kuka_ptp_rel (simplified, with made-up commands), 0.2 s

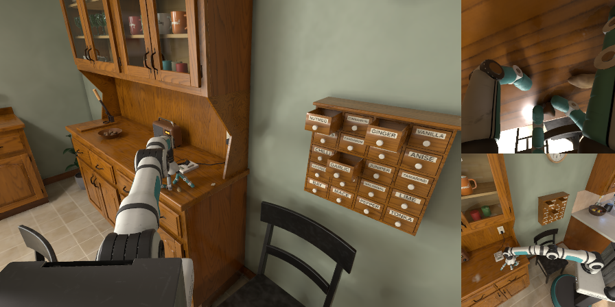R joints -6 75 32 0 73 -144, 807 85 0, 0 0 -100, -87 49 0, 39, tips 0 -27 132, 113 -37 129, 16 22 133, -16 22 132, -112 -37 129. Torso joints 727. Camera -329 -195 709, 91 -3 -42, -3 -100 0

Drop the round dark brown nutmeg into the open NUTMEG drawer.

PTP_REL {A1 0.00, A2 -0.33, A3 0.36, A4 0.00, A5 -0.04, A6 0.00}
GRIP(52.7)
SET_thumb({thumb_x 0.0, thumb_y -5.5, thumb_z 4.0})
SET_middle({middle_x 3.1, middle_y 5.2, middle_z 4.9})
SET_ring({ring_x -4.1, ring_y 5.2, ring_z 4.0})
